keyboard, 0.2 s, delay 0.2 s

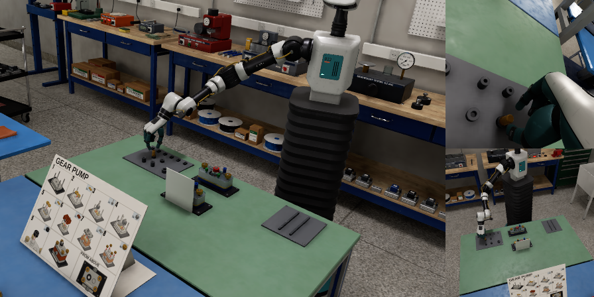R -237 842 1749, 0 100 -1, -80 0 -61, 14, tips 15 26 124, 15 67 125, 6 43 74, -10 41 66, -21 39 59. Base. Camera 905, 4 43 90, 100 -9 0

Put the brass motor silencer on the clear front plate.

> f12
